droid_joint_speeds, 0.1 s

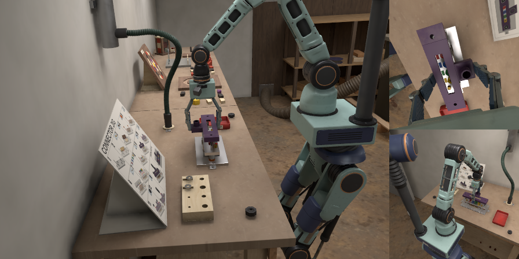R joints 1 23 -3 114 2 43 -95, 466 -26 977, 0 0 -100, 100 0 0, 99. Torso joints 398. Base. Camera 515 1208 1503, -1 -92 -40, -100 3 -5

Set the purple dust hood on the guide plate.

[0.02, 0.02, 0.00, 0.01, 0.00, -0.03, -0.03, 0.35, 0.000, 0.000, 0.000, 0.00]
